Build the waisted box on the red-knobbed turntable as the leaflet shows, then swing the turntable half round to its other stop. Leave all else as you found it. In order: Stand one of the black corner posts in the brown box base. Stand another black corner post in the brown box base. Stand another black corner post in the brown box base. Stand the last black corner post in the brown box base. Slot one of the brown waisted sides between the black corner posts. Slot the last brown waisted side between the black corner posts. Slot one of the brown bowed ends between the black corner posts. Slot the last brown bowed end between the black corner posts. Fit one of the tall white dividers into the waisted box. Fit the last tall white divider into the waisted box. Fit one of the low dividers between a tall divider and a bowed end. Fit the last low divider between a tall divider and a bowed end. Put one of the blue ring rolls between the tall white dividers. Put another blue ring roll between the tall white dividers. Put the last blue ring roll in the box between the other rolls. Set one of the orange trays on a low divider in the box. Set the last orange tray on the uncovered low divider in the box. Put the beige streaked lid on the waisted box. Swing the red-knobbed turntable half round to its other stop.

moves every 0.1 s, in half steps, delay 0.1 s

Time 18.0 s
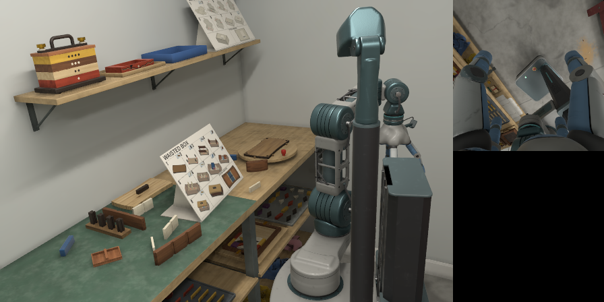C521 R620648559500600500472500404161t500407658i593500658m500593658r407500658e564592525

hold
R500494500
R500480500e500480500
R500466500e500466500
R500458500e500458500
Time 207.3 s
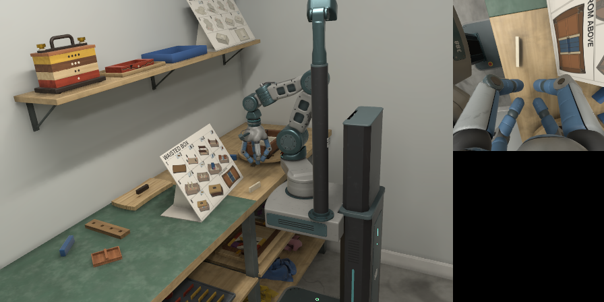C521 R517680674500600500493500600031t500475657i525500657m500525658r475500658e579586651

R496534463500502500500e494488525
R495520477e493492511
R498508492e496496505
hold
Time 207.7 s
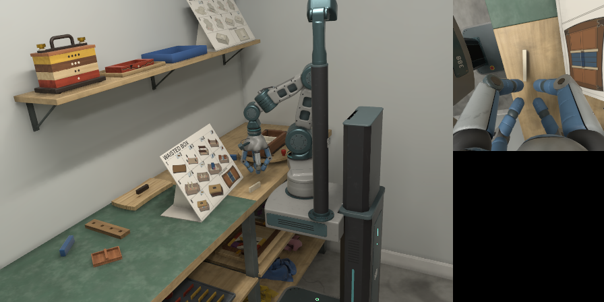C521 R516685669501600500494500600031t500475657i525500657m500525658r475500658e578584655

hold
hold
R494510487
R487522475
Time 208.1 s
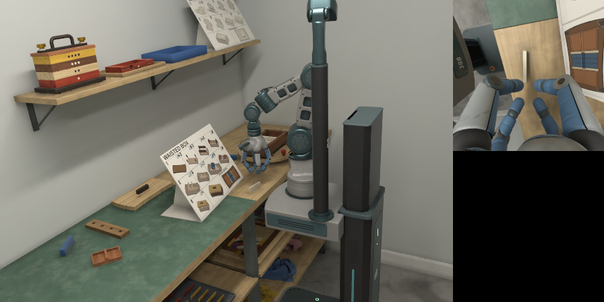C521 R516685669500600500494500600031t500475657i525500657m500525658r475500658e577584655

R481534465
R480544463500502500500
R488546472
R494542487499500503500
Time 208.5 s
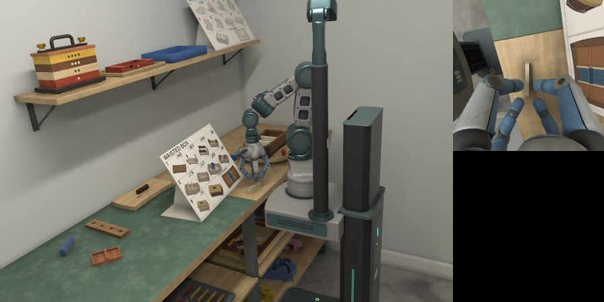C521 R513693662501600500495500600031t500475657i525500657m500525658r475500658e567583658

R500534496
R500526500t500505500i495500500m500495500r506500500
R500514500
R500504500t500505500i495500500m500495500r506500500
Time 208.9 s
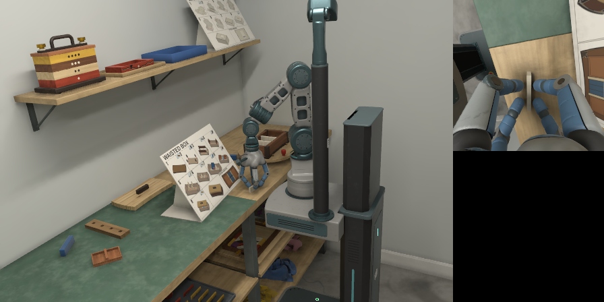C521 R512700661500600500494500600027t500477657i523500658m500523658r478500658e563583658

Rt500505500i495500500m500494500r506500500
Rt500505500i495500500m500495500r506500500
Rt500505500i495500500m500494500r506500500
Rt500501500i498500499m500497499r503500499
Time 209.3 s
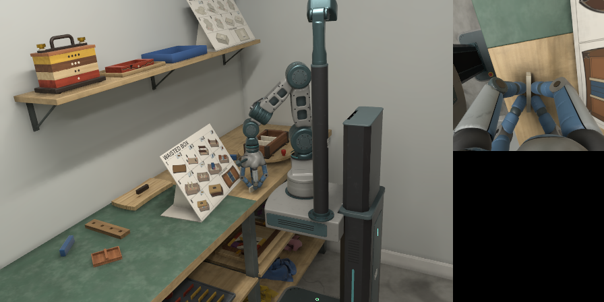C521 R512700661500600500494500600016t500483658i518500658m500518658r483500658e563583658

Rt500504497i493500496m500492495r508500495
Rt500507495i487500493m500486492r514500492
Rt500509495i485500492m500484491r516500491
hold
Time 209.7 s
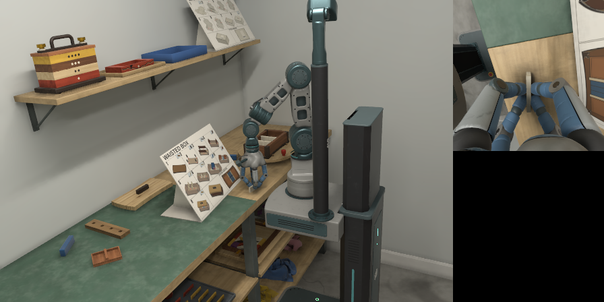C521 R512700661500600500494500600013t500485656i516500657m500516657r485500657e563583658

R500492500
R499480503
R502454508
R504430518
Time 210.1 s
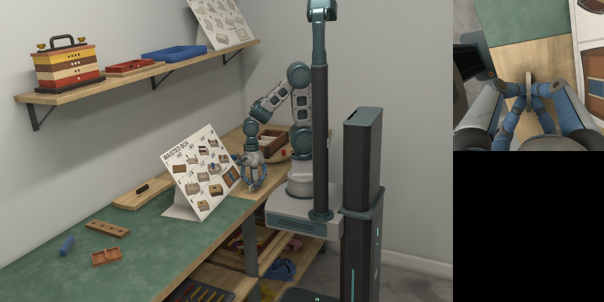C521 R512697661500600500494500600012t500485656i516500657m500516657r485500657e568583658

R509406534
R513396548499498498500
R518404568501496497500
R525424588502496499500
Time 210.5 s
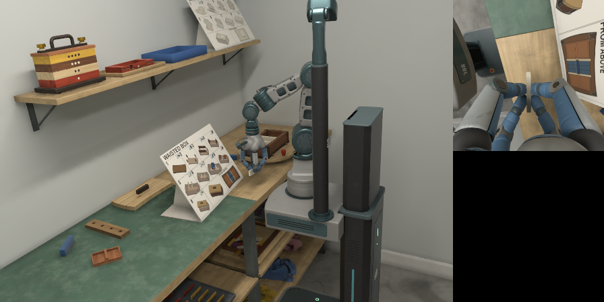C521 R514677669499600500493500600012t500485656i516500657m500516657r485500657e581584654

R530452606502496499500
R534476617499496498500e479490504
R535492622501496497500
R536500624502494499500
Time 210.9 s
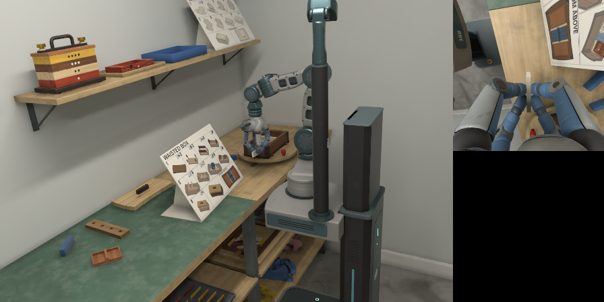C521 R521668691500600499490501600012t500485656i516500657m500516657r485500657e578583654

R533502623
R533502623502496499500
R536500624503494501500
R535502622503494501500
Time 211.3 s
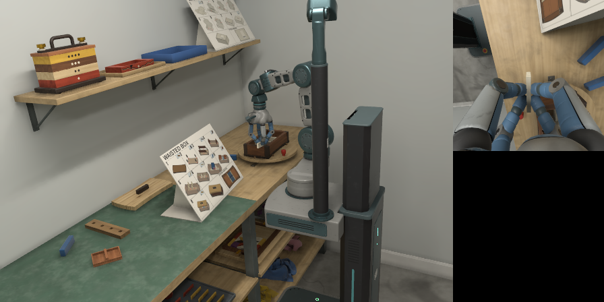C521 R528668717500600499487501599012t500485656i516500657m500516657r485500657e571584664

R535502622502496499500
R534502625502496499500e479532581
R534502625502494499500
R537502623
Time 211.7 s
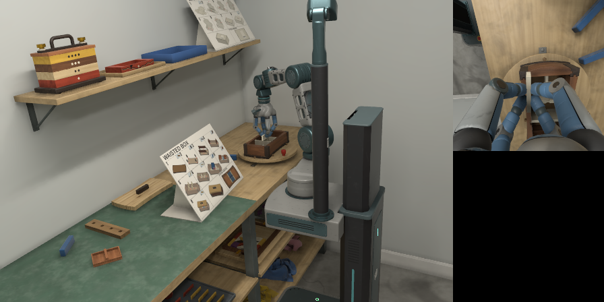C521 R536668742500600499483501599012t500485656i516500657m500516657r485500657e566590681

R533506623503496501500
R532510621503494501500
R532516610
R527522594502496499500
